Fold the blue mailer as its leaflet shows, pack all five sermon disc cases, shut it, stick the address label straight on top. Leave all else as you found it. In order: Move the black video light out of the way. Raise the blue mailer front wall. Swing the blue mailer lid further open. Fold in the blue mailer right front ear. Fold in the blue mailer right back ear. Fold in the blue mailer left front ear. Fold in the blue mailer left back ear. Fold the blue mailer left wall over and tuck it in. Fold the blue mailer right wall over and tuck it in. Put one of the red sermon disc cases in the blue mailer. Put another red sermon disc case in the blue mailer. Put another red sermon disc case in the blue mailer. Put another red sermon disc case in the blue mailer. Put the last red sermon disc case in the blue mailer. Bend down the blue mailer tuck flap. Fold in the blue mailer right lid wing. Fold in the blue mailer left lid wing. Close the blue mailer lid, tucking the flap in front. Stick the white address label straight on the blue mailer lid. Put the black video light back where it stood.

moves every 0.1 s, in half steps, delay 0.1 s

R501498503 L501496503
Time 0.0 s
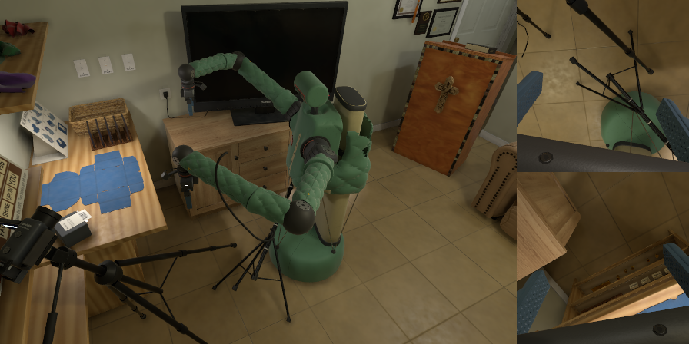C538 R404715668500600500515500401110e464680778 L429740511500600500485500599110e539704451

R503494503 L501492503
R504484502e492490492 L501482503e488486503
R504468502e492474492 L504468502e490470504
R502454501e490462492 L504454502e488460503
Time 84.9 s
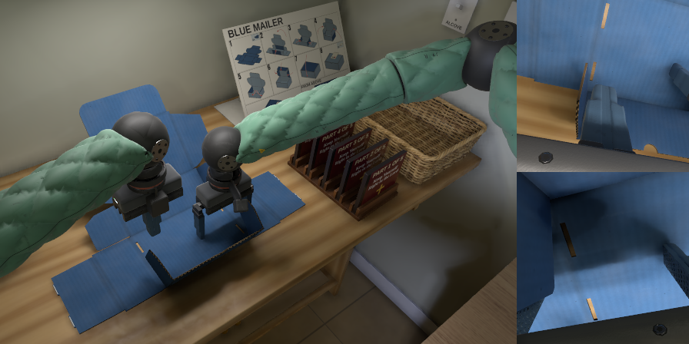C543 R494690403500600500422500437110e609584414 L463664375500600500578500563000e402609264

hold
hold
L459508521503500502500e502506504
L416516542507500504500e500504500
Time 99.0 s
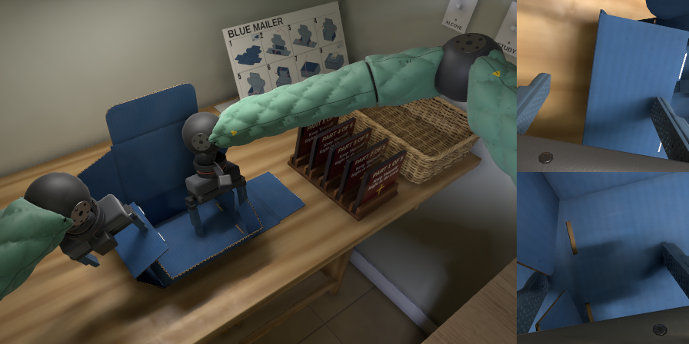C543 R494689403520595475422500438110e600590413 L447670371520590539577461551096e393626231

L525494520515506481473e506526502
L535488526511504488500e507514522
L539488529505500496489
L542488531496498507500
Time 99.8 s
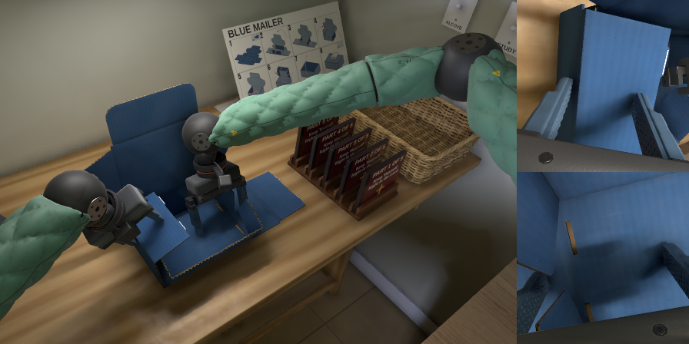C543 R494689403520595475422500438110e600590413 L458668379528584545574451546058e395629238

hold
hold
R502500494512500508500
R501472496522502517500
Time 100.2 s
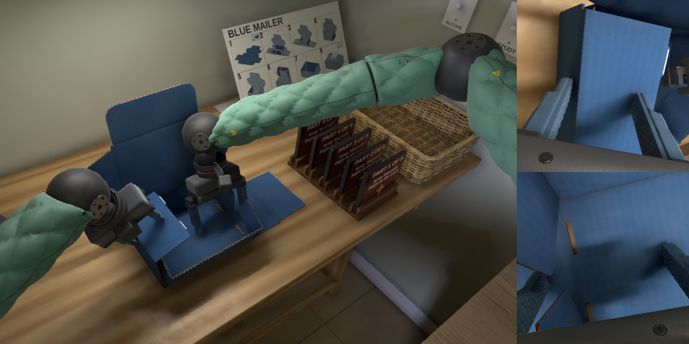C543 R494689403520595475422500438110e600590413 L458668379528585545574451546058e395629238

R504430498525502520500e536446498
R508394503524502519500
R510386507524506519500
R510404510520520513500
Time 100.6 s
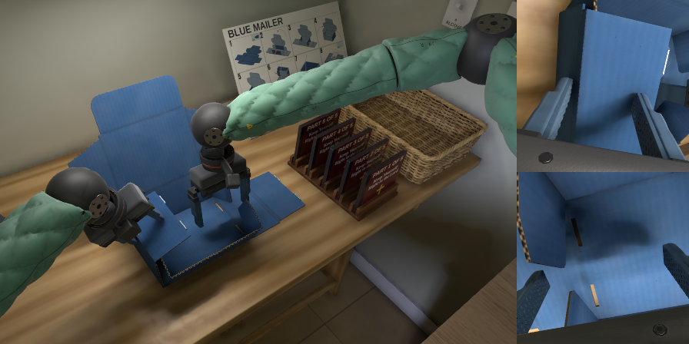C543 R494678404508599491421500439110e609578413 L458668380528585545574451546058e395629238

R509440511513552509500e516468494
R508476510505584503496e501480496
R510496514500600500500e492490497
R510498514498604499494e489492498
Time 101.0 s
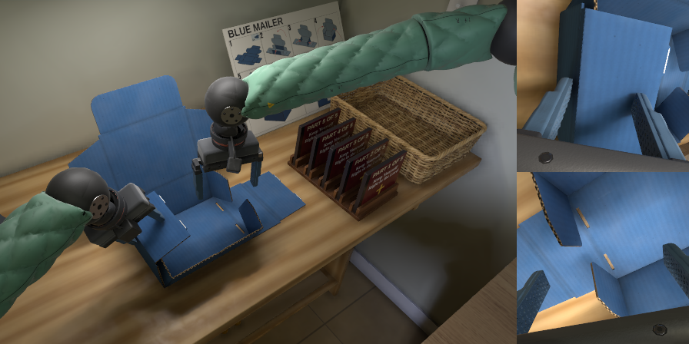C543 R496664406500600500405500470110e616569411 L458668379528585545574451546058e395629238

R511500512500606500500e489494498
R511498512500604500500e492492497
R511498512500604500500e492492497
R509500511500596500500e489494498
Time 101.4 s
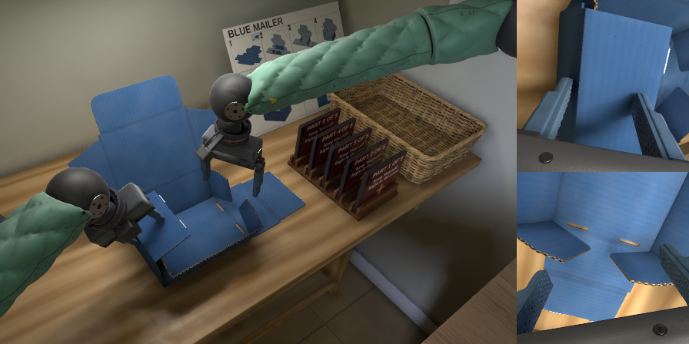C543 R497665409500600499410500544104e617565410 L458668379528585545574451546058e395629238

R505500506500560500500e488500499
R503498502500526500500
hold
hold
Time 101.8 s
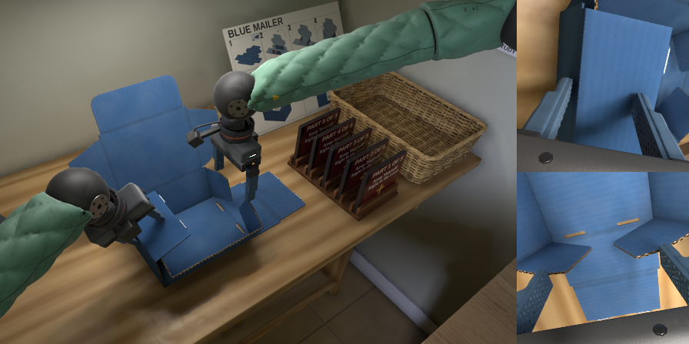C543 R499665411500600499439501580104e617563410 L458668379528585545574451546058e395629238

R504510501502496501500
R506522502503496499500
R506526502
R503522499500500500476
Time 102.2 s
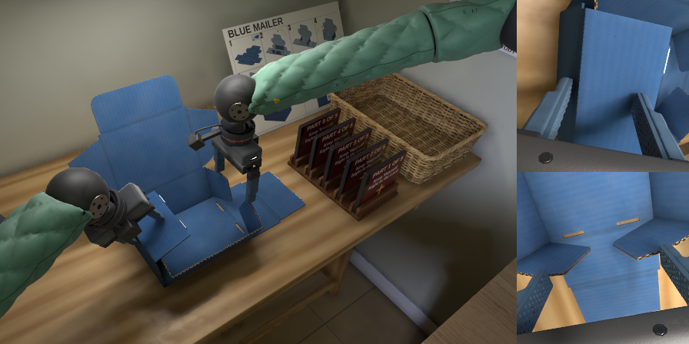C543 R499667411500600500438500579104e617564410 L458668379528585545574451546058e395629238

R502518497
R503520495502500501460
R502522497502500501470
R504518498502500501473
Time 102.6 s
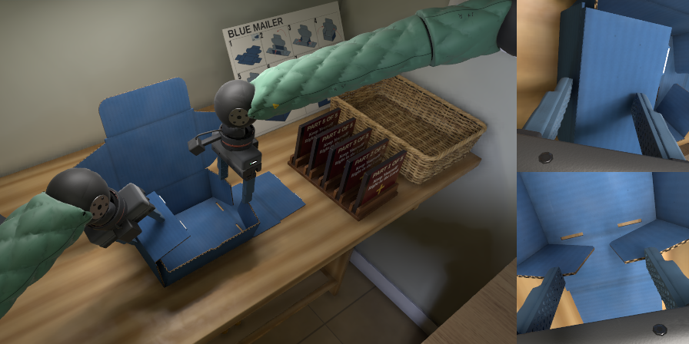C543 R499670411500600500438500579067e617566410 L458668379528585545574451546058e395629238

R505518496
R503514495500498500500
R498514492
R493514488
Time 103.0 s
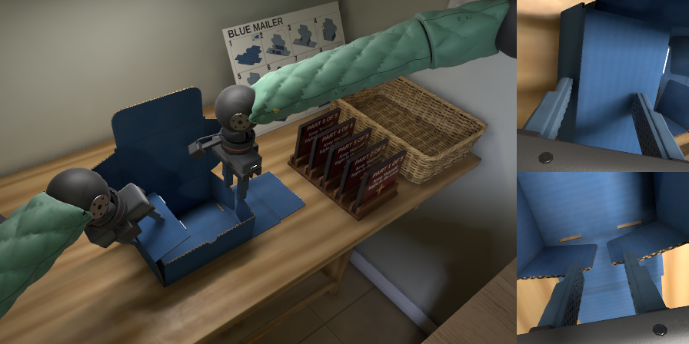C543 R499672411500600501438499579039e616566411 L458668379528585545574451546058e395629238

R495514489
hold
hold
hold
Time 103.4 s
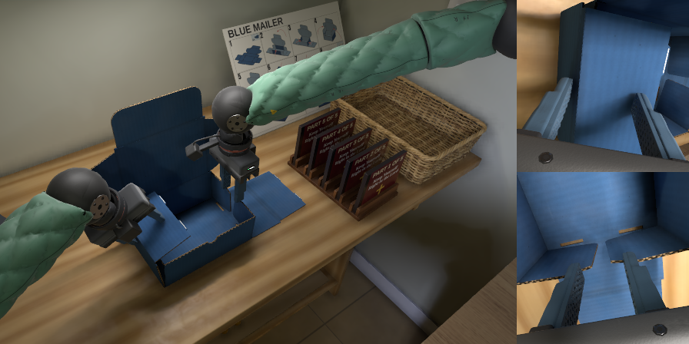C543 R498672410500600501438499578039e615567411 L458668379528585545574451546058e395629238

L504506505492498509500
L508514510484496520500
L508520510478494529500
L505524503477492530497e517466572
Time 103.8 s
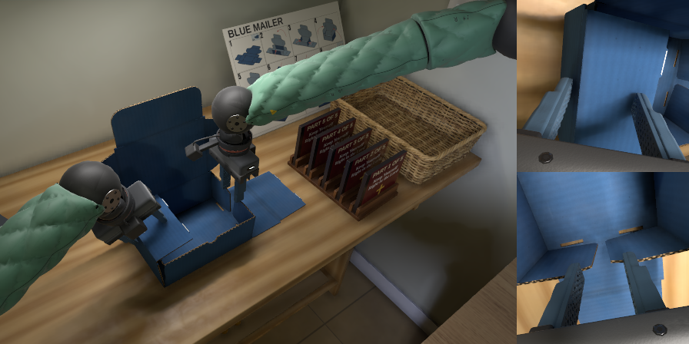C543 R498672410500600501438499578039e615567411 L459670381520590539577461550058e396627243

L501524498476492532497e517468567
L499522494477492530494e522476568
L497524493477492530500e522484563
L494524491479494527488e521486555
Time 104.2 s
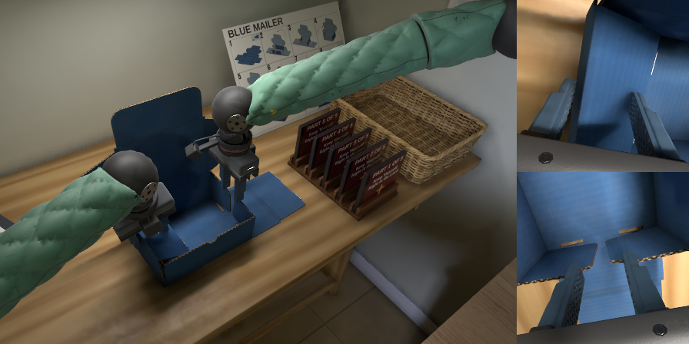C543 R498672410500600501438499578039e615566411 L459676380498597524580487559052e399620255

L492526490487496515500e514498533
R503514495 L492526490496498507490
L487528491507500507489
L483530493514500512494
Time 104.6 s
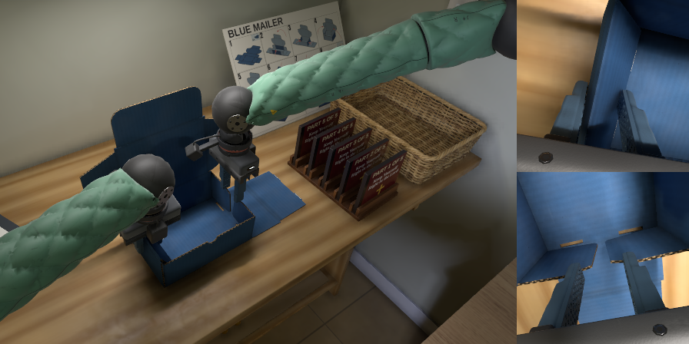C543 R498672410499600501438499578038e615567411 L457681379487598517579500561029e401618261

L486532495517500514500
L495526497517500514488
L499518497512500511500
L499512497504500505486
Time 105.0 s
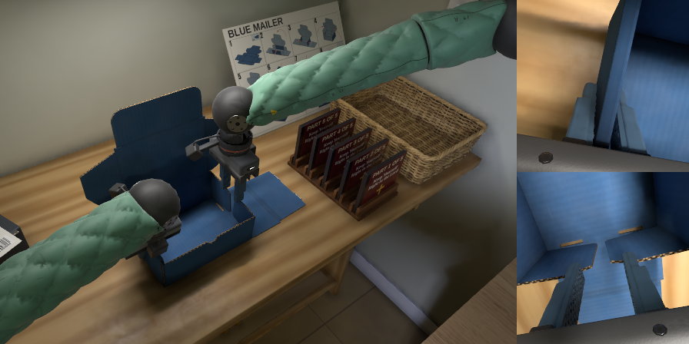C543 R498672410499600501438499578038e615567411 L456686379478593529579499561014e400621257

hold
hold
L501504498
L501502498
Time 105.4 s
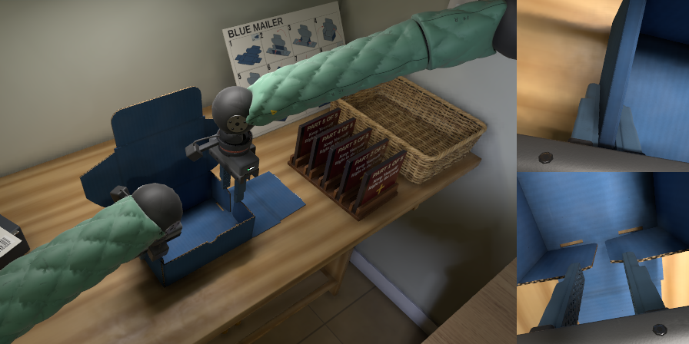C543 R498672410499600501438499578038e615567411 L455686378477593529579500562008e400622257

hold
hold
L503508499
L503516499
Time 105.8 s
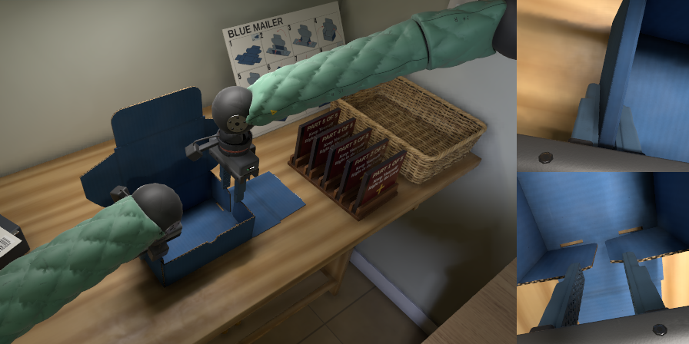C543 R498672410499600501438499578038e615567411 L455686378477593529579500562008e400622257

L503522499
L501528498501500498509
L501534498
L501538498e505516506
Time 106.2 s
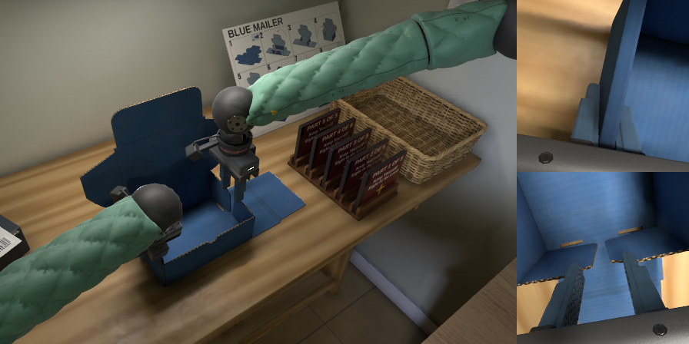C543 R498672410499600501438498578038e615567411 L455687378477593529578500562009e400622257

L500536500e505516506
L499534502
L499536502
R502514497 L499538502
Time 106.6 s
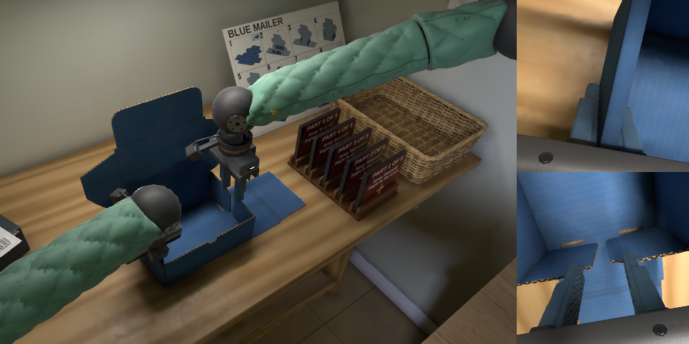C543 R498672410499600501438499578038e614567411 L455688378478594528579500562009e400622257

L499540502
hold
hold
R501490498498498499506 L499514502505502503518
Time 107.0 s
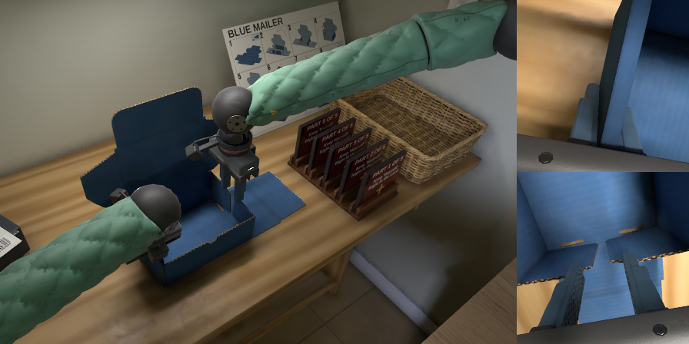C543 R498672410499600501438499578038e614567411 L456688378479594527579500562009e400622258

R506470502498492499512e502488497 L499494502503502502540
R520468513500462500500 L498484503496500495540
R538474523502428501507 L499482502483500486536
R550488529500412500500e545526509 L504484498476500481500
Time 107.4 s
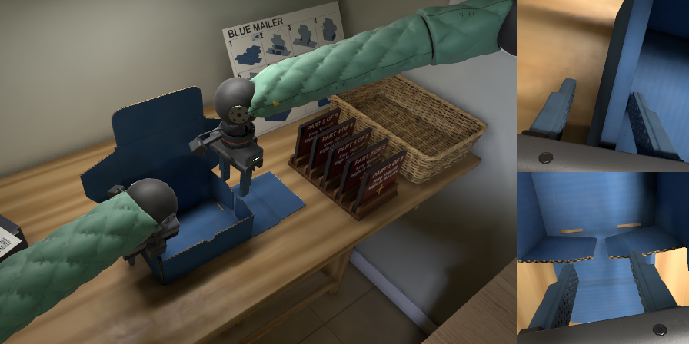C543 R500668412500600500425500566057e617565410 L455687379482596523579500562062e400622258

R552492533500408500507e540526508 L504492498475500480513
R548498533500408500500e536528508 L501500498476500479500
R542502531500412500507e532532507 L501504498475500480528
R537510527500422500500e527534506 L503506495476500486500
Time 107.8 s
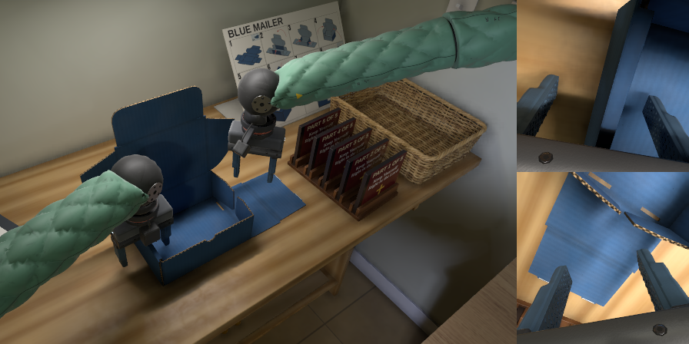C543 R510667419499600500400499506071e629569411 L455686379496600505579500562093e402621262

R533514522499434502508e523532506 L504504493478500493500
R529518517498448503500e515530506 L502506494488500497500
R525520512499458504508 L502512494
R522524510499460504500 L499514494
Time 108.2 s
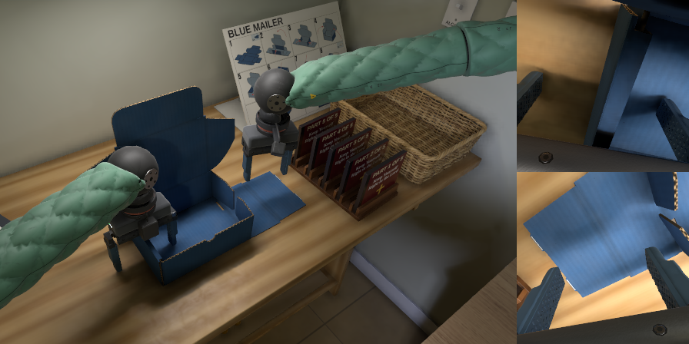C543 R517670424498600498407497462087e637574412 L456688378502600492579503562110e404622266

R520528509499462504508 L499512497500500500500
R516530508498462503500 L499516497
R516536508498464503500 L501526496498500499500
R516556508498476503500e493538507 L499526494491500496500
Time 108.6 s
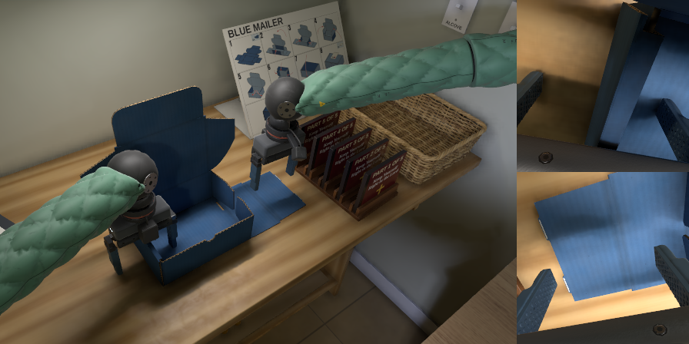C543 R521677426495600496422494438095e642580412 L456690378503600493579502561109e404623266

R514574507499486502500e486536507 L499524494481500492500
R508554506e484530506 L501524496475500490500e522514539
R502518501500498500503 L501522496477498491500e522512539
L499524494481498497500
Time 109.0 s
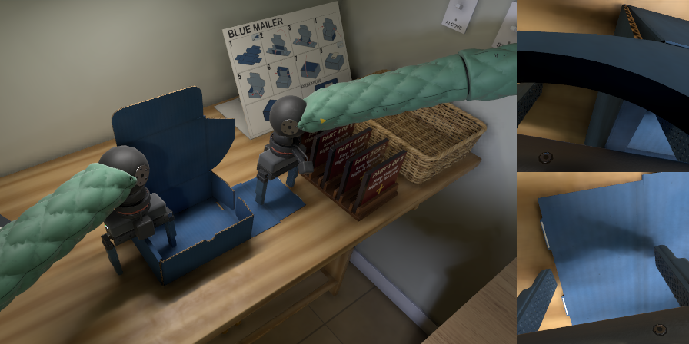C543 R523688428495600495428492431095e642585413 L456690378511598485579500561109e405625267

L499524494
hold
hold
hold
hold
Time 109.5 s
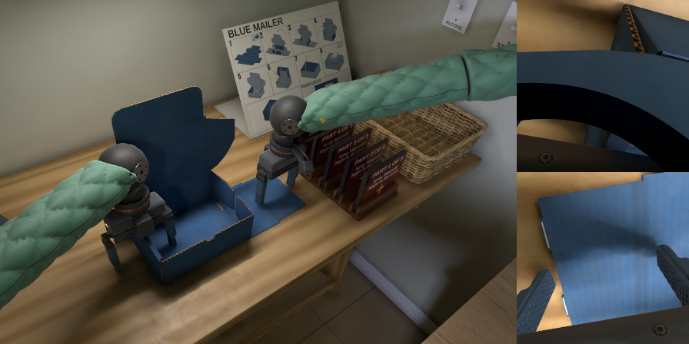C543 R523688428495600495428492431098e642586413 L456690378512598483579501562110e406624269

R498506499503504499500
R496512499
R495510497
R493502496500502500500
R493500493
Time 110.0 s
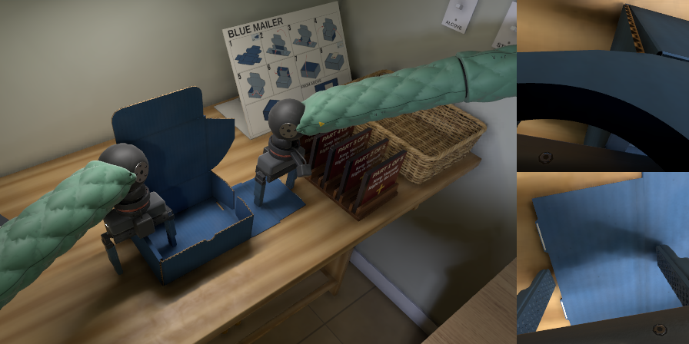C543 R523690428495600496427493432098e641586413 L456690378512598483579501562110e406624269

R491500492
hold
R495500494501500503497
R495498494509500511500
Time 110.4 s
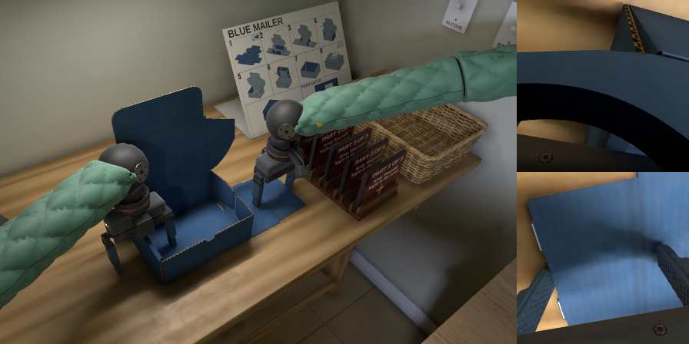C543 R522690428496600496426494433099e640586414 L456690378512598483579501562109e406625269

R496498495520502523500
R495496494524502528500
R495496494525504527500
R492496494520510523500e519504496
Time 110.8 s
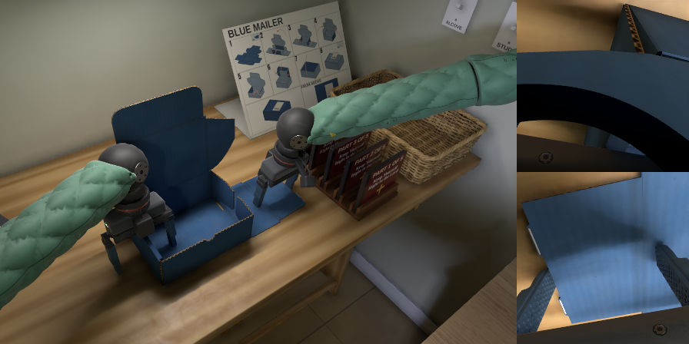C543 R522690428484598510426495433097e647586412 L456690378512598483579501562110e406625269

R491494496515516517500e506506499
R489494498506518509500e496506502
R490494500502518504500e485506504
R490492500502514497500
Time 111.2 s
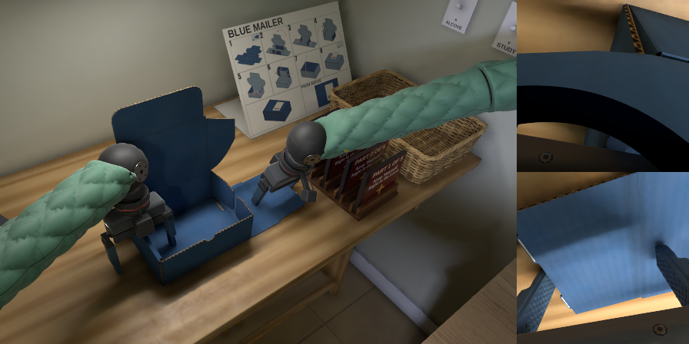C543 R521689429475594524421495439097e650586412 L456690378512598483579501561110e406625269

R490492500507510490500
R488488499512510482500
R487482498517510475500
R486476493512508475500
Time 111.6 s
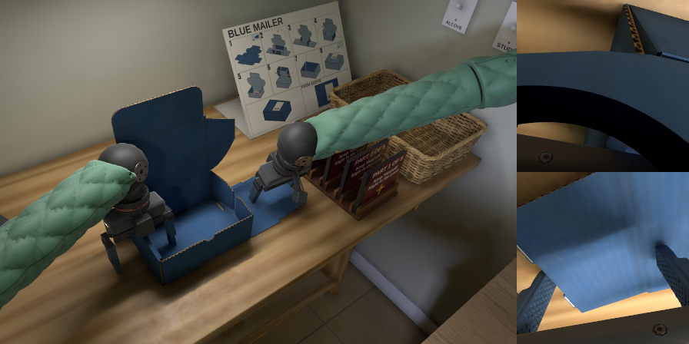C543 R521688430486594531415505447097e643584413 L456690378512598483579501562110e406624269

R483474489506504477500
R482470483496496488500
R479466478487492501497
R475464473480490508500
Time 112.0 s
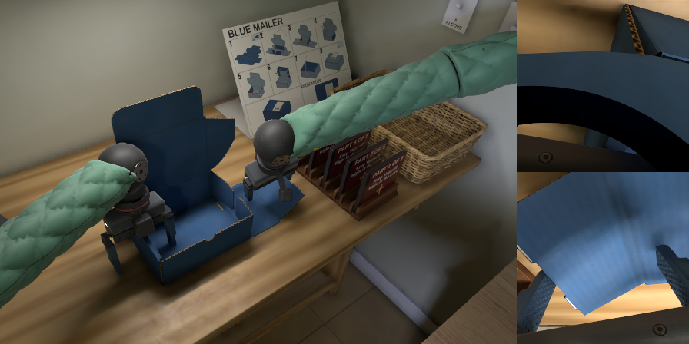C543 R519683428502593537416521450097e632578413 L456690378512598483579501562109e406624269

R473464472479488510500e506498499
R474472475480488511480
R479478481483492515460
R491488489483494518471
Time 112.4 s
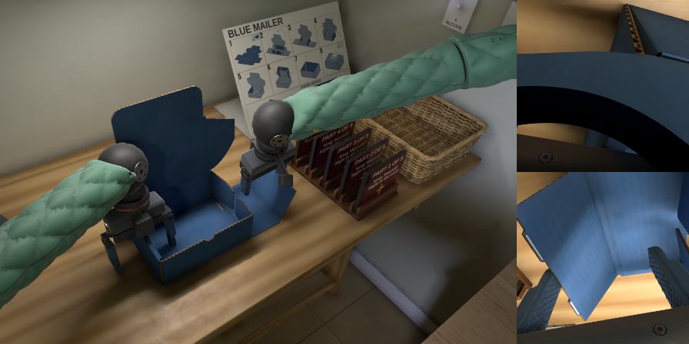C543 R514676424495597524419510442076e634576413 L456690378512598483579501562110e406624269

R503498495485494519462
R514508505490496515500
R519514511494498508475
R510510507500500500500
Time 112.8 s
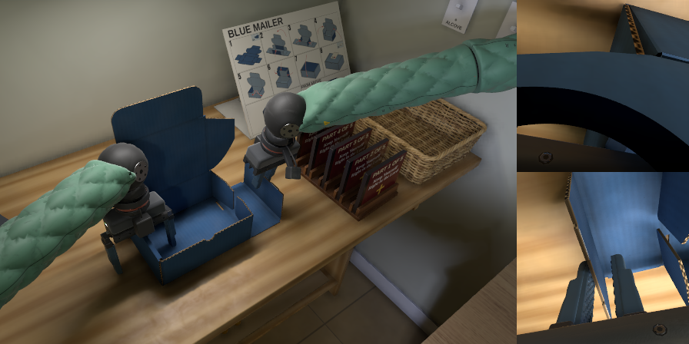C543 R514676423483598514421495439017e643581412 L456690378512598483579501562110e406624269

R500504500503500495500
R495504497
R497504498501500498500
hold
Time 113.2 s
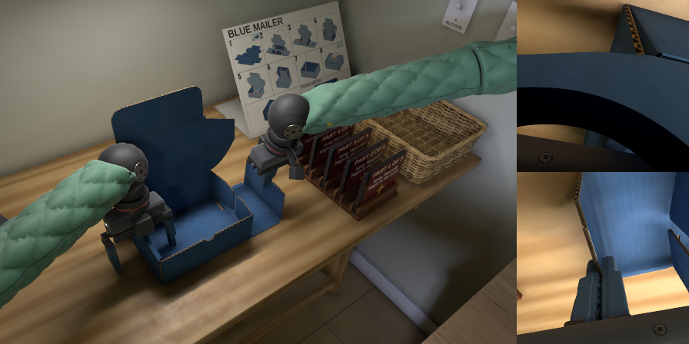C543 R516676424484598515421497439002e643581412 L456690378512598483579501562110e406624269

hold
R498490496
R495474494e488488499
R490456490502502497500e479476498
R483448486503502495500e470472499
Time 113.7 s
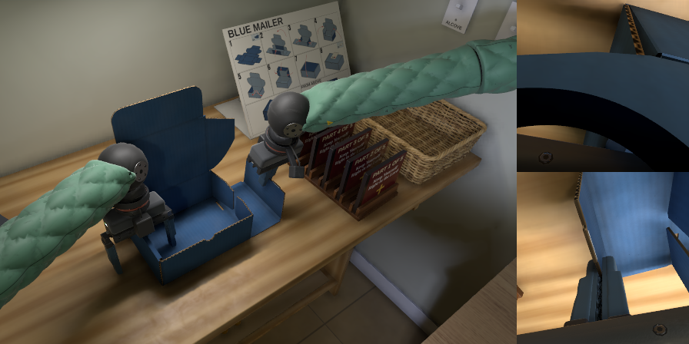C543 R516675424485598515421497439002e643580412 L456690378512598483579501562109e406624269

R475446480504502493500
R470452477503502495500
R468456473
R466464472498500503516
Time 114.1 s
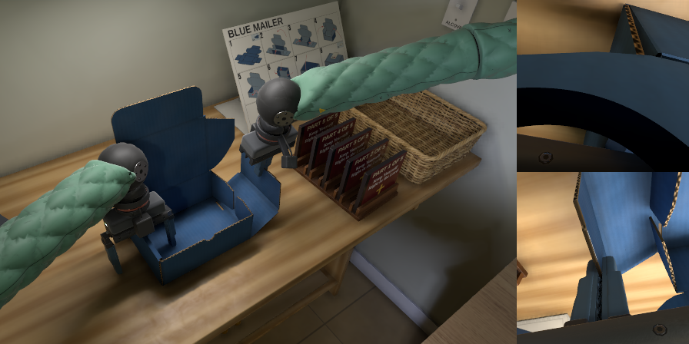C543 R512665421491598519420504440002e637573411 L456690378512598483579501562110e406624269

R461480469488498514500
R454494464480494525533
R454506464476494532500e513546509
R456504465479494531512e512544508
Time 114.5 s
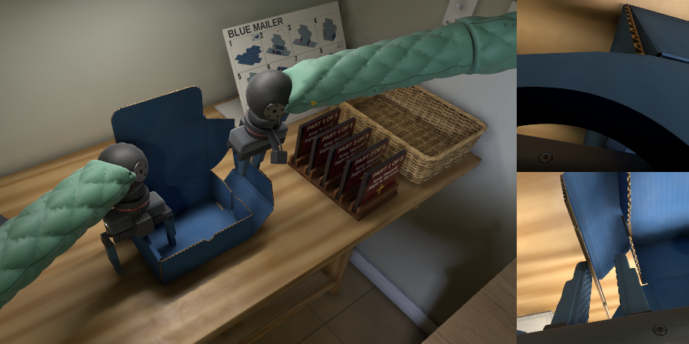C543 R504660416484598513421495439034e635573412 L456690378512598483579501562110e406624269

R462508467480492530500e512548508
R469514471478492529500e514554507
R479516481479492527500
R491516489480494525480
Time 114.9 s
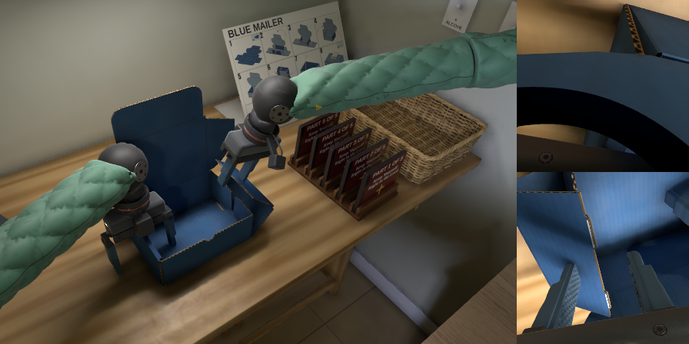C543 R496662409463593497428470438046e640582413 L456690378512598483579501562110e406624269

R503512499489496517500
R510510507497498505461
R512508511506502492500
R510510510512506482490
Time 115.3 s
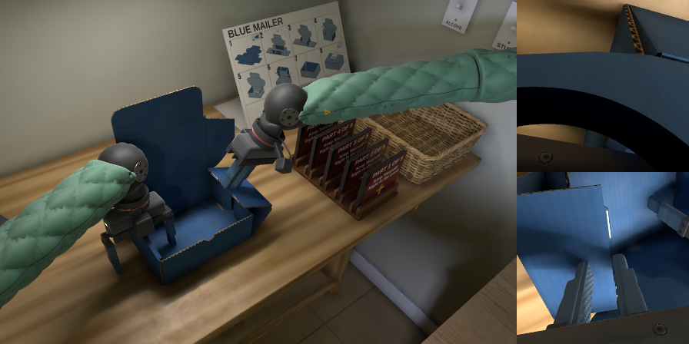C543 R497665409453587488434456439010e645589413 L456690378512598483579501562110e406624269

R502510504519506476500
R497512498522508471506e430458503
R495512494524508468500e414454502
R496510495524508468519e413458499
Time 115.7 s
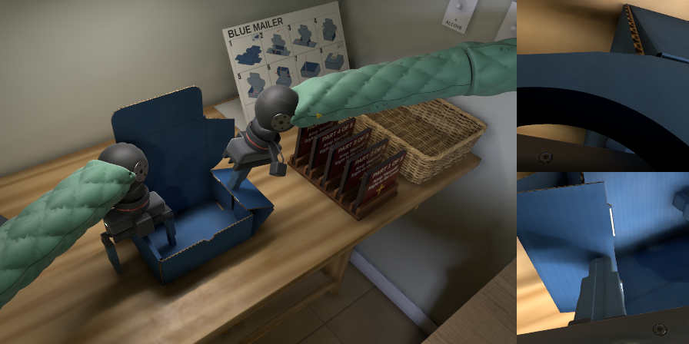C543 R498668411466594500426474438000e638583413 L456690378512598483579501562110e406624269

R507506504520506475500e436470498
R519502515514506483531
R530506523504502493500
R530508523497498505536
